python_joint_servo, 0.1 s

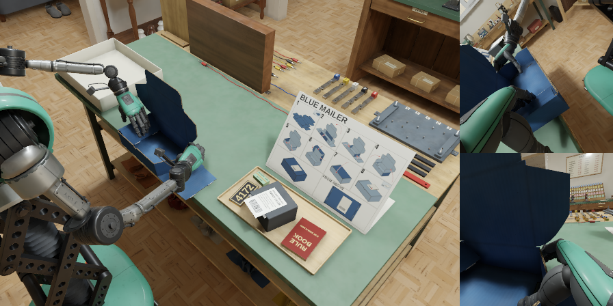R joints 12 24 -31 72 110 -18 -40, 514 -85 850, 19 74 -65, 96 0 29, 67, tips 17 -3 125, 21 82 127, 5 77 126, -13 106 121, -27 102 103. L joints 41 42 -61 80 91 -61 -70, 443 152 870, 0 2 -100, -1 100 2, 96, tips 15 10 124, 21 -107 124, 4 -107 125, -12 -105 122, -28 -104 103. Torso joints 400. Base. Camera -26 -940 1847, 47 53 -71, 74 -67 0
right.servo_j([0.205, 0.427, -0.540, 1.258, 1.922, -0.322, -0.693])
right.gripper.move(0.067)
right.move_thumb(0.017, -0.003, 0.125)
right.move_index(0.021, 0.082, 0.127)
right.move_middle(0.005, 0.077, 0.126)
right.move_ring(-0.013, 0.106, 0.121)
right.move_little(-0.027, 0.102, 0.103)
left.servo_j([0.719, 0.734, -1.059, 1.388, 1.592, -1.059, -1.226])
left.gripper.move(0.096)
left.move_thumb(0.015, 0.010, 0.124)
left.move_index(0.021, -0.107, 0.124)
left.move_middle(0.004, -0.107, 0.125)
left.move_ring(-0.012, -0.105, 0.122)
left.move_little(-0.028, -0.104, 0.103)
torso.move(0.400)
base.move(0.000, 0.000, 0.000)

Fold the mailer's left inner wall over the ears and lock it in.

right.servo_j([0.183, 0.382, -0.495, 1.229, 1.938, -0.345, -0.798])
right.gripper.move(0.052)
right.move_thumb(-0.005, -0.001, 0.122)
right.move_index(0.022, 0.079, 0.127)
right.move_middle(0.005, 0.071, 0.125)
right.move_ring(-0.012, 0.106, 0.121)
right.move_little(-0.028, 0.103, 0.103)
left.servo_j([0.719, 0.727, -1.058, 1.377, 1.587, -1.050, -1.237])
left.gripper.move(0.091)
left.move_thumb(0.015, 0.003, 0.124)
left.move_index(0.021, -0.106, 0.124)
left.move_middle(0.005, -0.106, 0.126)
left.move_ring(-0.012, -0.100, 0.122)
left.move_little(-0.028, -0.101, 0.104)
